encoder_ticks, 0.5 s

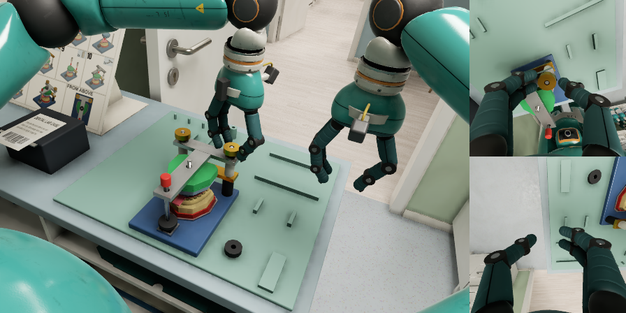R joints 124 80 -59 105 114 -111 -29, 453 -238 159, 0 1 -100, 1 100 1, 35, tips 0 -26 145, 12 26 147, -12 25 147. L joints 141 35 -78 81 -66 98 -37, 468 -48 136, 1 3 -100, -42 -91 -3, 33, tips 0 25 145, 12 -25 146, -12 -24 147. Torso joints 371. Base. Camera 24 -224 467, 75 29 -60, 41 -91 8
3453,2953,1373,3244,3347,785,1719,35,0,-26,145,12,26,147,-12,25,147,3655,2449,1161,2969,1297,3168,1628,33,0,25,145,12,-25,146,-12,-24,147,371,0,0,2048

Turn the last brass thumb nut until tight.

3452,2953,1373,3245,3347,786,1719,35,0,-26,146,12,26,147,-12,24,146,3709,2455,1064,2949,1378,3115,2300,33,0,25,145,12,-24,146,-12,-25,147,371,0,0,2048
